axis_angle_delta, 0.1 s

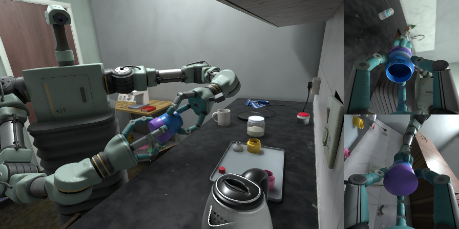R 436 283 268, -27 92 27, 13 -24 96, 63, tips 0 -41 146, 32 20 145, -36 17 146. L 424 333 288, 28 -91 -30, 30 -21 93, 56, tips 0 31 145, 32 -20 146, -35 -18 146. Base. Camera 916 201 469, -92 24 -31, 28 96 -8

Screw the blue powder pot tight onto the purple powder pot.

right position: 0.0 0.0 0.0; rotation: -0.18 0.57 -0.80 0.3; gripper: 4.8; thumb: 0.0 3.7 -1.5; index: -3.8 -2.4 -2.2; middle: 4.0 -2.6 -2.4
left position: -0.1 -0.1 0.0; rotation: 0.99 0.05 -0.15 0.4; gripper: 4.1; thumb: 0.0 -1.5 -0.5; index: -4.6 1.6 -2.7; middle: 5.1 1.2 -2.7
base: 0.0 0.0 0.0
